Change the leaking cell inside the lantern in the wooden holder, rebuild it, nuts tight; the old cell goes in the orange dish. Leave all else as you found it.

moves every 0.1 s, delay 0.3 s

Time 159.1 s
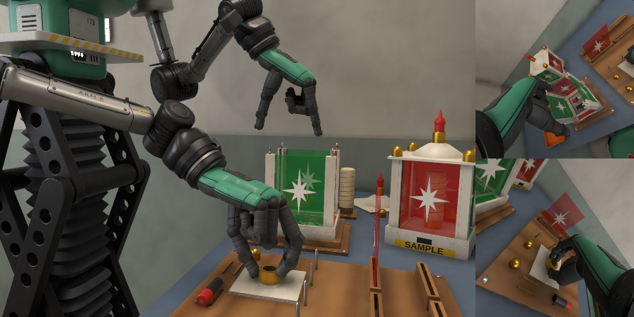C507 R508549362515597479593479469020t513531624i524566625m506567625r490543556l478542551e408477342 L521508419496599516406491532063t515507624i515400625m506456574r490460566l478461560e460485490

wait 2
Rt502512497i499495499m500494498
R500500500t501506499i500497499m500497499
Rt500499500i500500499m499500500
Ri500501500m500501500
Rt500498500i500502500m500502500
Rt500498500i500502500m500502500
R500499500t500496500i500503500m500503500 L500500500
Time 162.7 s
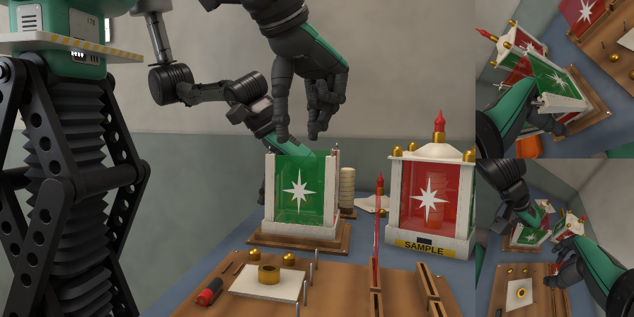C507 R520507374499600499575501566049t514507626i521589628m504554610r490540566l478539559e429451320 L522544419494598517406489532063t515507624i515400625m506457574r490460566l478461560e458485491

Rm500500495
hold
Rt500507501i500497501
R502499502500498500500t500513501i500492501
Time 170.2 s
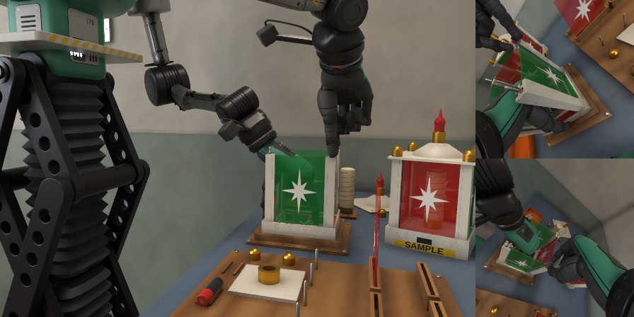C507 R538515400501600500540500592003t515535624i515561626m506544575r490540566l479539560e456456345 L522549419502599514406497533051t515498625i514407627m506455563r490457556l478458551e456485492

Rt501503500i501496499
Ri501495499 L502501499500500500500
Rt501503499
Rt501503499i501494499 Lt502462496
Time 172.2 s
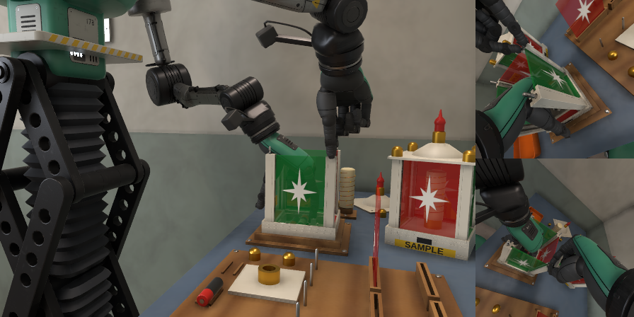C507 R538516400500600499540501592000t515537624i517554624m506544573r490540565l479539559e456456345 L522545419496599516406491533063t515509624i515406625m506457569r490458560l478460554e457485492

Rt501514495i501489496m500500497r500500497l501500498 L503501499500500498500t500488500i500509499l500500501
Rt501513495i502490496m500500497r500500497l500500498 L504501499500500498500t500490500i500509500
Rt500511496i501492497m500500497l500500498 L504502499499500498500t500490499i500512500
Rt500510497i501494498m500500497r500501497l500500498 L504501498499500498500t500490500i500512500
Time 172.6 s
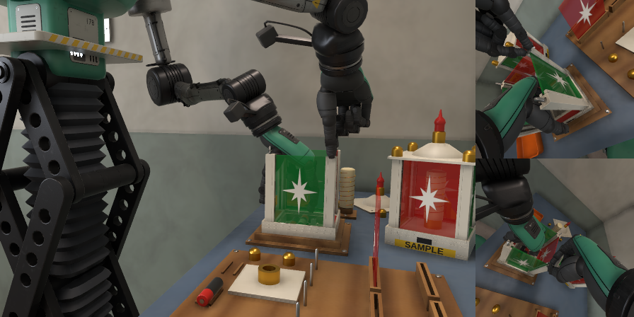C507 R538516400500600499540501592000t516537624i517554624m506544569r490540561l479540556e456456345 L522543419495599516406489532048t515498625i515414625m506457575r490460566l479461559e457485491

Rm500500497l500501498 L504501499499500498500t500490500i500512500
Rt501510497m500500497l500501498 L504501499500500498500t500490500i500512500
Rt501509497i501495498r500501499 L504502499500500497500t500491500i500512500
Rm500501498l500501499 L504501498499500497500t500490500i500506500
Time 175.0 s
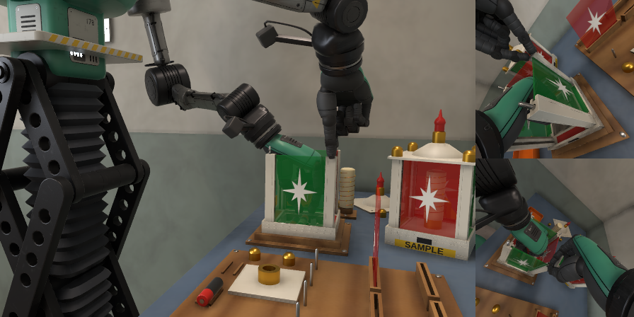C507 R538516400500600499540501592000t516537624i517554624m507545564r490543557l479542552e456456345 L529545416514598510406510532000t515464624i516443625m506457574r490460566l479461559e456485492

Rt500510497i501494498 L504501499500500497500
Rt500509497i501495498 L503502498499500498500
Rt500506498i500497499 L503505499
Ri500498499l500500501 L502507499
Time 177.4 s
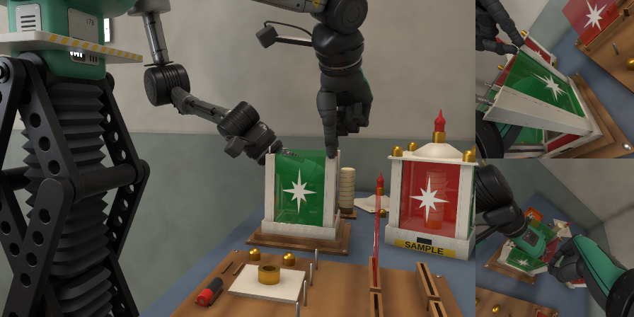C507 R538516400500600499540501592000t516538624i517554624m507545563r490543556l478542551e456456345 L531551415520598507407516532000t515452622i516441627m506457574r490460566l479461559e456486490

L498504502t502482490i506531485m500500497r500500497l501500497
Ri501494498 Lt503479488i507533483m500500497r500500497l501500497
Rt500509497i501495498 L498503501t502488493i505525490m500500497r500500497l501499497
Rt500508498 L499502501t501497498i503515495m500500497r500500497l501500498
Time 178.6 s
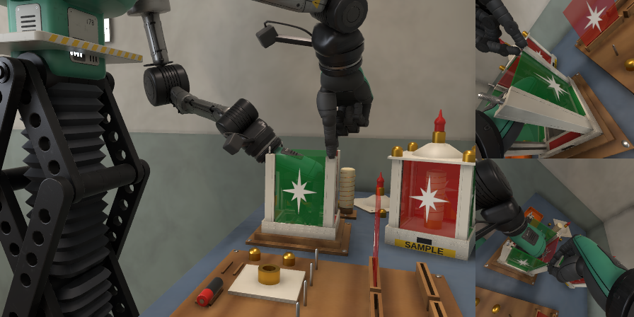C507 R538516400500600499540501592000t516537624i517554624m507545563r490543556l478542551e456456345 L531550416519598508407516532000t515455621i518447626m506456566r490459559l479460553e455486490

Rt500511496i501492497 L502496499t502505501i502500501m500500497r500499497l500499498
Rt500510497i501494498 Lt501512502i501496502m500501511r500502510l501502508
Rt501508497i501495498l500500499 Lt500512502
Li499499500
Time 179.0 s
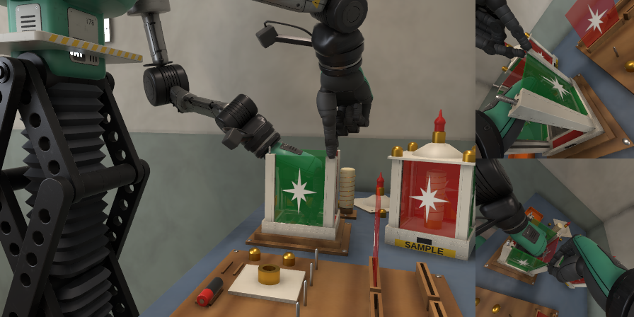C507 R538516400500600499540501592000t516537624i516554624m507545563r490543556l478542551e456456345 L530548416519598508407516532000t514455620i517447626m506455563r490458556l478459551e455486491

Lt500507502i500501500
Rt500511497i501493498 Li500502499
R499510497t500514496i501490497 Lt501505503
Rt501517494i502487495 Lt501498499i501513495m500500499r500499499l500500499
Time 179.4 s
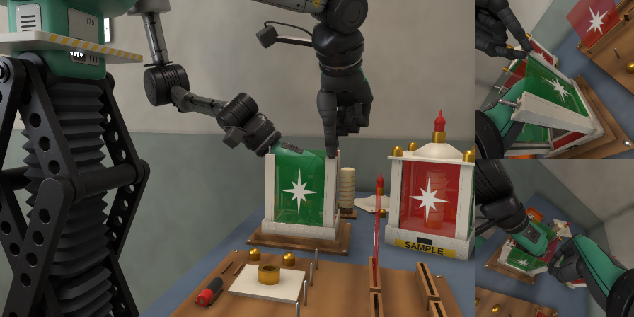C507 R538516400500600499540501592000t516537624i517554623m507545563r490543556l478542551e456456345 L531547416519598508407516532000t514464621i517445627m506457574r490460566l479461559e455486491

Rt501515494i502489495 Lt503486495i504525489m500500497r500500497l500500497
Rt501511496i502492497 Lt504476489i506531482
Rt500509497i501494498 Lt503480491i505524486m500500497r500500497l501500497
Lt503489495i504515492m500500497r500500497l501499498
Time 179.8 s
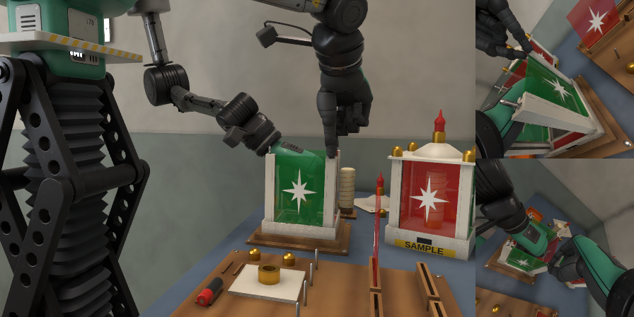C507 R538516400500600499540501592000t516538624i516554624m507545563r490543556l478542551e456456345 L531547416519598508407516532000t515463621i518452624m506456574r490460566l479461559e455486491

Lt503498499i502506498m500500497r500500497l501499498
L501500500t502503501i501500500m500500497l500500498
L499498501499500500500t502504501i501497501m500500499r499500500l501500500
L496496502498501500500t501506501i499489502m500500503r500500502l500500502
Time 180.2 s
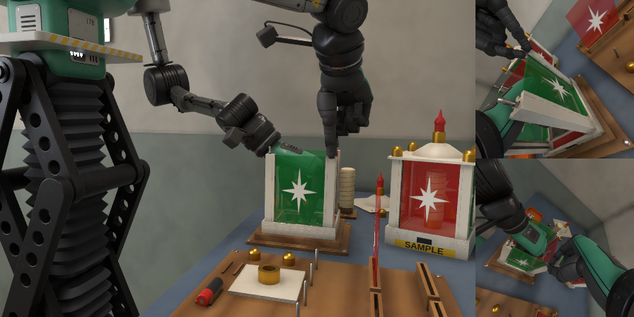C507 R538516400500600499540501592000t516537624i517554624m507545563r490543556l478542551e456456345 L531547416519598508407516532000t513462620i518454624m506456570r490460562l479460555e455486491

L494495503498501499500t500507502i498481503m500500506l500500503e497499511
L495495503498501499500t500505502i497482502r500500502l499500503
L497497502t500502501i498488500m500500503r500500502l500500502
L499499500499500500500t501500501i499496499r500500502l500500502
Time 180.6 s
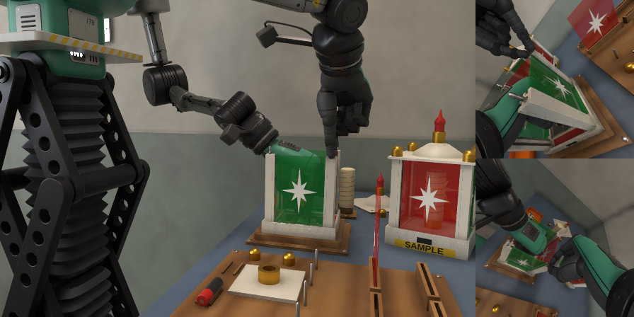C507 R538516400500600499540501592000t516537624i517554624m507545563r490543556l478542551e456456345 L529546416519598506407516532000t515467622i518451625m506457570r490460562l479460556e454486493

L501500499t500499501i499499499r500500502
Lt500499501r500500502l500501501
hold
Lt501498500
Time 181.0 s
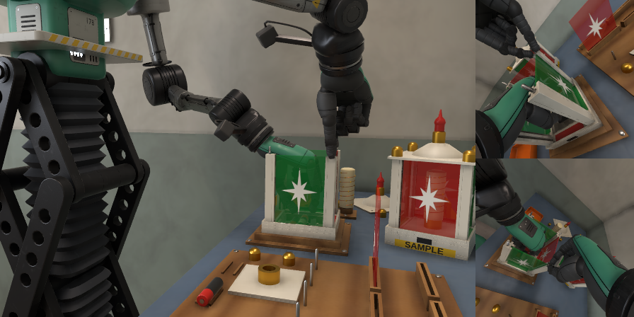C507 R538516400500600499540501592000t516537624i517554624m507545563r490543556l478542551e456456345 L528545417520598504407518532009t514471623i516436626m506457574r490460564l479460559e453485496

L502501499
hold
L502501499
hold
hold
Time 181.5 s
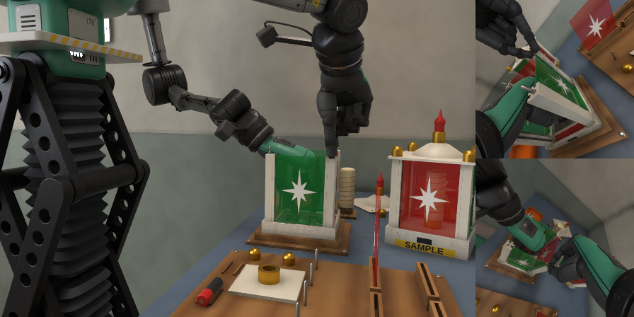C507 R538516400500600499540501592000t516537624i517554624m507545563r490543556l478542551e456456345 L528545417520598504407518532007t515469624i515437626m506457574r490460566l479461559e453485495

L501504500500500501500
L501507500
Rt500508497i500495498 L502508499
L503507499
L503506499
Rt500512496i501492497 L504505499
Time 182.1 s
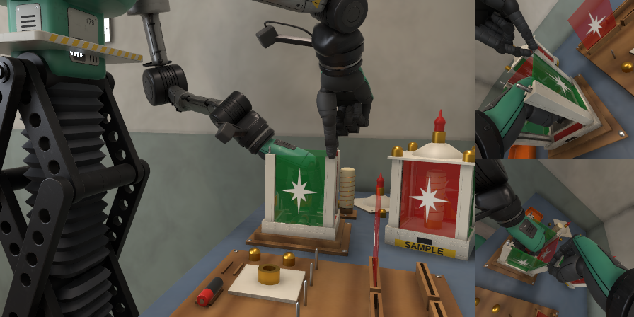C507 R538516400500600499540501592000t516537624i517554624m507545563r490543556l478542551e456456345 L528546417520598504407517532007t515469624i515437626m506457574r490460566l479461559e454485495

Rt501516495i502488496 L504505498t500501501
Rt501517494i502487495 L505505499t500501501
L505507499
Rt501514495i502489496 L506509500
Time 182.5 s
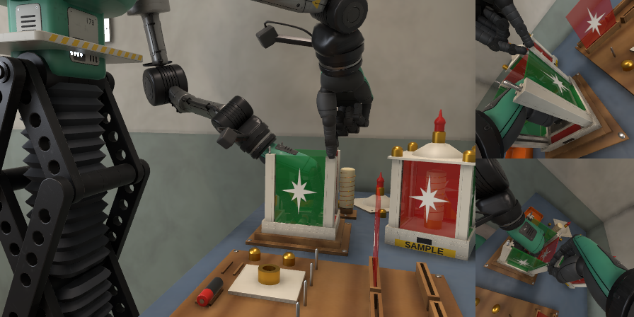C507 R538516400500600499540501592000t516537624i517554623m507545563r490543556l478542551e456456345 L529548416520598504407517532005t515467624i515437626m506457574r490460566l479461559e454485494

Rt501511496i502491497 L505510500
Rt501509497i501493498 L505512501t503497500
Rt501508497i501495498 L505514501t504497500
Rt500506498i500496499 L505515502t504498500i500502500
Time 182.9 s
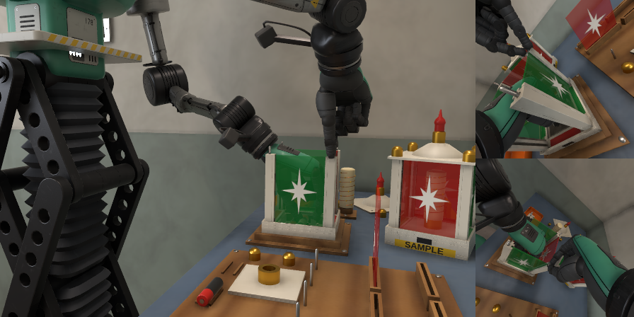C507 R538516400501600499540501592000t515538624i516554624m507545563r490543556l478542551e456456345 L529548416520598504407517532008t513470624i515437626m506457574r490460566l479461559e455485493

Rt500505498i500498499l500500501 Lt504499500i500504500
Lt504501500i500504500
Ri500497499m500499501r500499500 Li501505500
Rt502508498i501495499 Lt504502501i501505500
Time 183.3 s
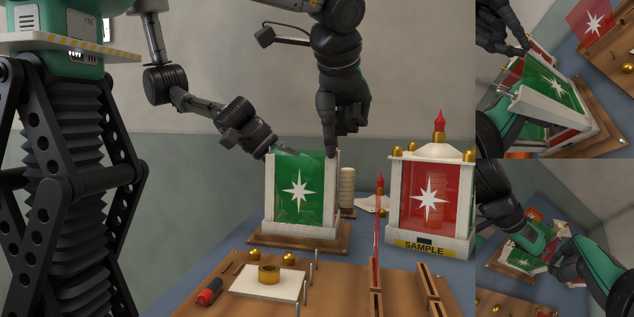C507 R537516400501600499540501592000t515538624i516554624m507545563r490543556l478542551e456456345 L529548415519598504407517532008t511470624i516437626m506457574r490460566l479461559e455485492

Rt502513496i502490497l501500500 Lt504503501i501505500
Rt502514495i502490496m500500499 Li500505500
Rt501512496i501491497r499501499 Lt504499501i500503499
Rt501509497i501493498 Lt505495500i501506497m500500497r500499498l500500498
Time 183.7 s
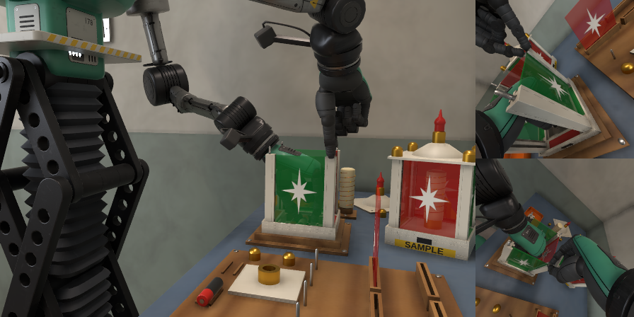C507 R538516400501600499540501592000t515538624i517554624m507545564r490543557l478542551e456456345 L530549415519598504407517532007t511472623i516443626m506457574r490460566l479461559e455485492

Rt501508498i501495499 Lr500500497l501500497
Rt501506498i500497499 L504511503m500500497r500500497
Rt501504499i500499499m500500501r500499500 L505509502m500500497r500500497l501499498
Rt501503499i500500499m500500502r500499502l500499501 L505507502t504497501m500500497l500499498
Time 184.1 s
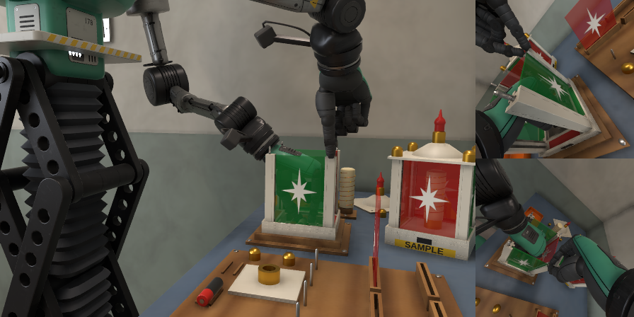C507 R538516400501600499540501592000t515538624i516554624m507545563r490543556l478542551e456456345 L530549415519598504407517532004t511472622i517449625m506456574r490460566l479461559e455485492

Rt501502500i500501501m500500503r500499503l501499502 L505504501m500500497r500499498
Rt501505499i500498500m500499503r500499503l501499503 L505502501
Rt501509497i501494499m500500501r500500501l501500501 L505502501r499499498
Rt501510497m500500499r500500499l500500499 L504503501
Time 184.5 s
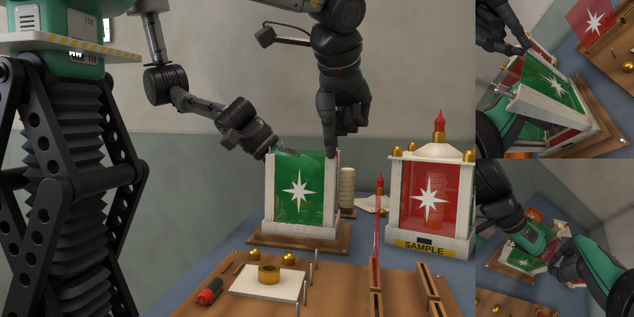C507 R538516400501600499540501592000t515537624i517554624m507545564r490542557l478542551e455456345 L530549415519598504407517532001t512471622i517452623m506456569r490460562l479460556e455485492

Rt501507498i500497499m500501498r500501498 Ll500500499
Rt501505499i500499500
Rt501503499i500501500m500500501
R500509497t501502499i500502500m500499502r500499502l501500502 L504502500
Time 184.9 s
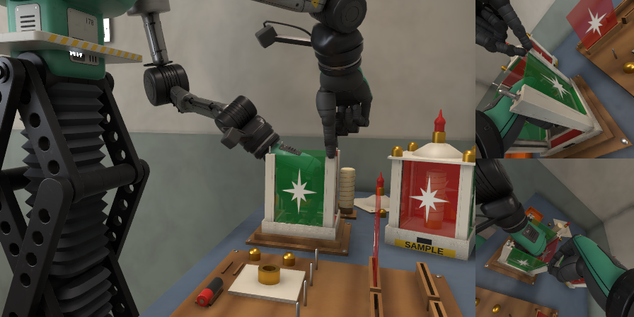C507 R538516400500600499540501592000t516537624i517553624m507544565r490542558l478541553e456456345 L530548416519598504407517532003t514472624i517452623m506456568r490459560l479460554e455485493

R500507497i499503501m500499503r500499503 L504500500
R500503497t500502500i500501501m500499503r500499503l501499503 L503494500
R500500497t500506499i500497500 L503485500t502493499i500502500
R500494498t500509497i501494498m500500499r500500499l500500499 L502472500t501494499i500503499m500499499l500499500
R500485498t500506498i501496499m500500497r500501497 L501459500t501495499i501505499m500499498r500499499l500499499e503498509
R496477492500498500500t499498500i499502500 L499451501t500502501i499495502m500500507r500501507l501501506e505498509
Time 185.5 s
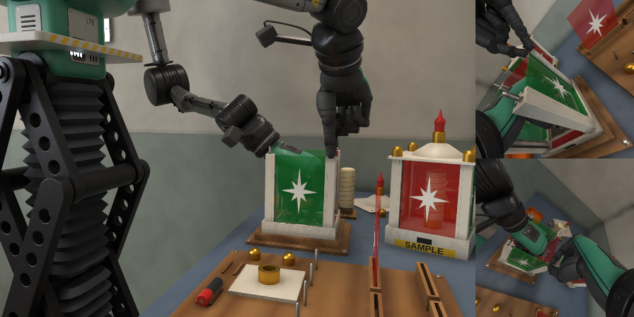C507 R538516400500600499540501592000t516537624i516555624m507544568r490542560l479540554e455456344 L530547416519598504407517532001t514470623i517452623m506456568r490459560l478460554e455485493

R489474482500493500500t499496501i499503501m500500501r500499501l500500501 L499448500t499499501i499496502l501502506e506498506
R479479468500487501500t499494501m500499505r500498507l501498504 L499448500e507498502
R471484457500483501500t500497501m500500504 L500448499t500497501
R464494452500483501500t500493500i499506500 L500452507t500496500
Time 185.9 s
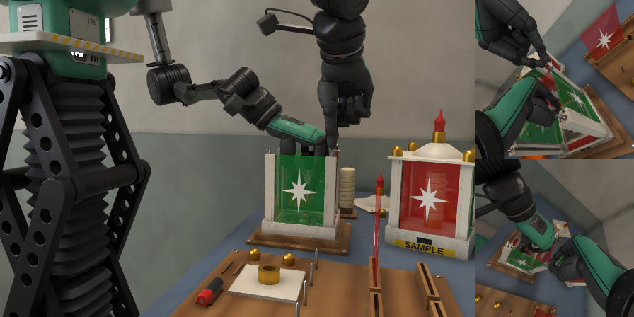C507 R537511398499600498539502592000t516541623i517554624m507544566r490542559l478540554e455455342 L531532416520598504407517532000t515466623i518453624m506456568r490459560l478460555e456485496

R459507453500486501500m499500502r500500502l500500502 L500458521t500496500
R457518457501489501500m499500502 L500471538t500495500
R457525461500491501500m500500502 L500488552
R457529464500493501500m500500502l500501501 L500503560t500495500
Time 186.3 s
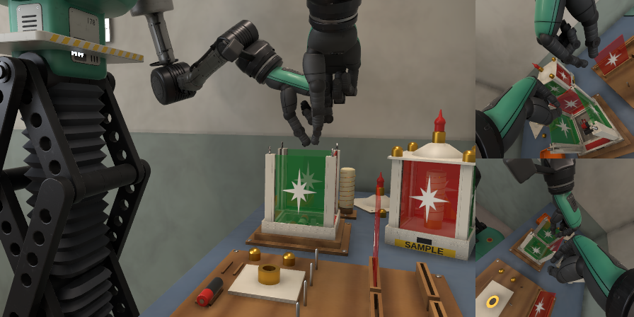C507 R526504383500600498520502598001t515535624i516559625m507543570r490540565l479538557e447452331 L531511416520598504407517532000t515464624i517449625m506456574r490460566l479461560e459484497

R457530465500494501500m500500502e465496482 L499511562501500501500t500497499i500503499e483478555
R459530465500491501500 L500521555502500504500t501495498i501505498m500500498r500500498l500499498
R462529466501486500500 L500535544504500509500i501506498m500500497r500500497
R471526473502479500500 L501548534506499512500m500500497l501500497
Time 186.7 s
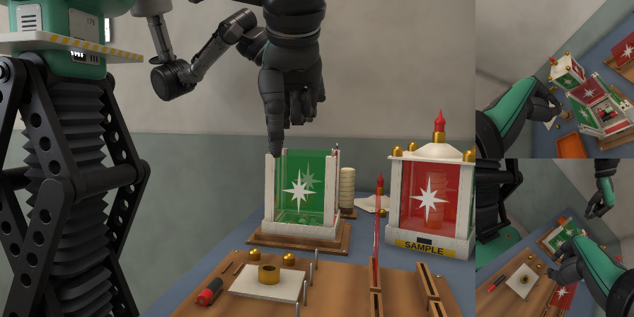C507 R509513367500600498507502600008t515530624i515563625m506543573r490540566l479539559e432452322 L531505435520598504407517533000t515461625i517448626m506456574r490460566l479461560e455480512

R482520483502472499500 L501555527506499513500m500500497r500500497l501500498
R492514492502467499500 L501554520505500512500m500500497l500499498
R497511497502465499500 L500549513504500509500r500499498
R499510498502465499500 L500542507l500500499
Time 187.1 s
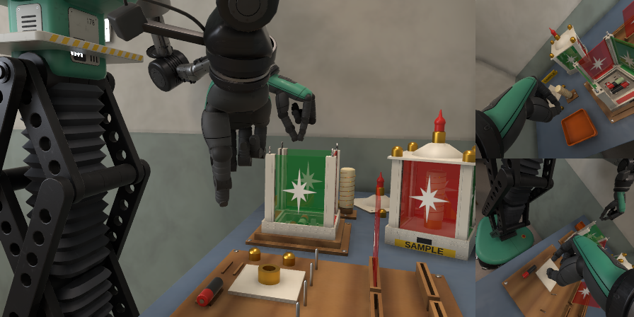C507 R493524354500600499488501599008t515530624i515563625m506543574r490540566l479539560e422451318 L531518455509599509406506533000t515460624i517449625m506456572r490460564l479460558e452473526

R499509498502465499500 L500536503501500501500i501504499r500499499
R499510498503465498500 L499529500t501496499
R500511499503465498500 L499521499500500500500
R500516499502468499500 L500513500t500496499
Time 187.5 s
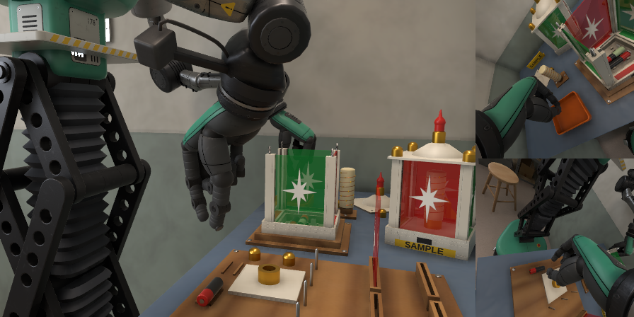C507 R491530352501600503444498583008t515530624i515563625m506543574r490540566l479539560e431454323 L531538461497599515406492533000t515460624i517449625m506456569r490459561l478460555e452474524

R500522499501473499500e519503516
R500524500501482499500e515504514 L500501500
R500520500
R499513500500498500500
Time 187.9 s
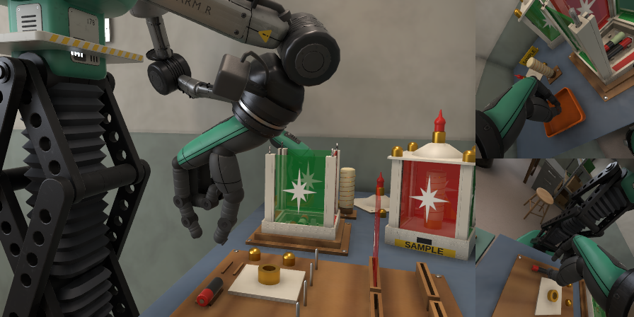C507 R491535351501600508412497547008t515530624i515563625m506543574r490540566l479539560e439456329 L531548461496599515406492533000t515461624i517449625m506456569r490459561l478460555e452476521

R499506500
hold
Li500503499
Lt500497499
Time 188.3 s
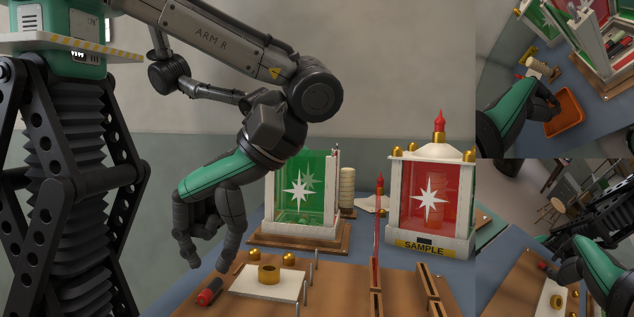C507 R491543351500600509405497532008t515530624i515563625m506543574r490540566l479539560e444457333 L531548461497599515406492533000t515460624i517449625m506456569r490459561l478460555e452476521

hold
Li501503499
L499499501t501496498
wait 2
Lt500497499
hold
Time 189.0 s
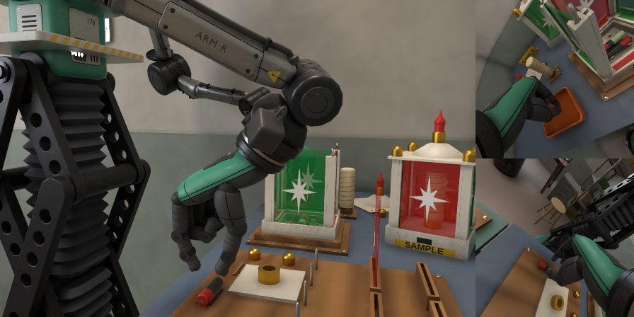C507 R490543351500600509405497532008t515530624i515563625m506543574r490540566l479539560e444458334 L531548461497599515406492533000t515461624i517449625m506456569r490459561l478460555e452476521

L500498499
L500492499t500499499i500500499m500500501r500500501l501500501
L500482500t500502500i499495500m500500504r500500502l501501502
L500469500t500505500i499492500m500500505l500501504e504492511
L500458499500500499500i499493501m500500504r500500502e505491513
L501449493499500495500r500500502l500500502
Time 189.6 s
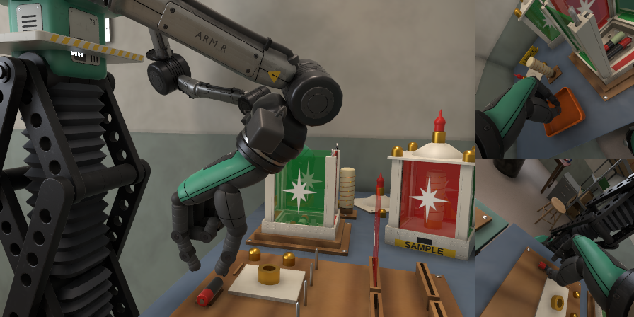C507 R490543351500600509405497532008t515530624i515563625m506543574r490540566l479539560e444458334 L530547461497599515406492533000t515461624i517449625m506456569r490459561l479460555e452476522

L502445486497500491500t500501500r500500502
L503443478495500487500
L504445470495500484500t500499501r500501501
L500458457496500486500i499501500r500501501
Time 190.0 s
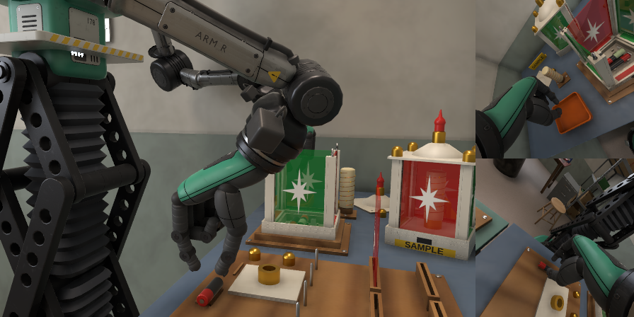C507 R490543351500600509405497532008t515530624i515563625m506543574r490540566l479539560e444458334 L531531460499599514406495533002t515466624i516441626m506456574r490459564l478461559e453473526

L496474446497500491500
L493490438498500496500
L491500436e511519449
L490509444
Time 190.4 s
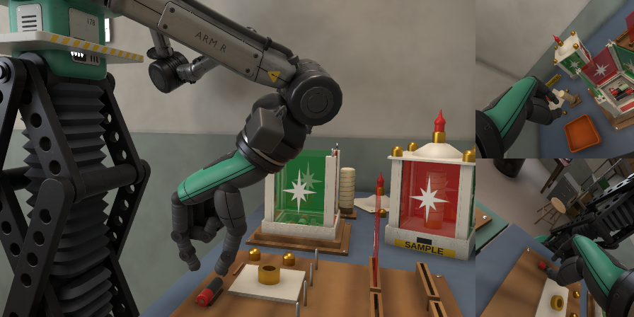C507 R490543351500600509405497532008t515530624i515563625m506543574r490540566l479539560e444458334 L532510448519598508407515532002t515465624i516441626m506456574r490460565l478461559e452476522

L492516457
L495527476
L498536491
L500544500
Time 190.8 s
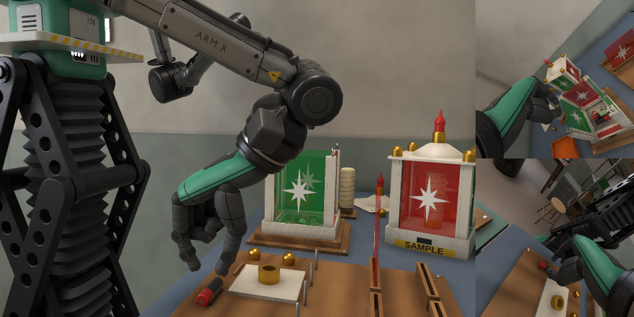C507 R490543351500600509405497532008t515530624i515563625m506543574r490540566l479539560e444457334 L529508424522597506407519532001t515465625i516442626m506456574r490460566l478461559e456483502

L500547501
L500548501e497500500
L500547500e499501498
L500540500
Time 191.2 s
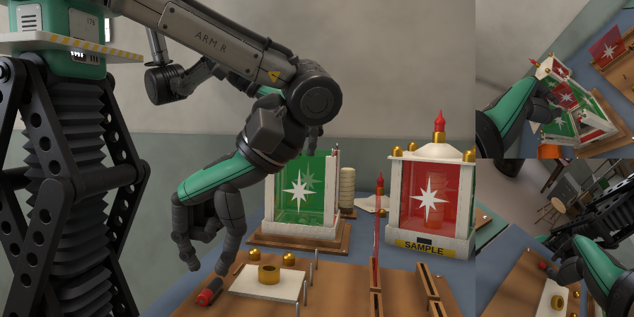C507 R490543351500600509405497532008t515530624i515563625m506543574r490540566l479539560e444458334 L528522417522597506407519532001t515465625i516442626m506456574r490460566l478461559e454485498

L499532500
L499520501
L500512501
L500507500
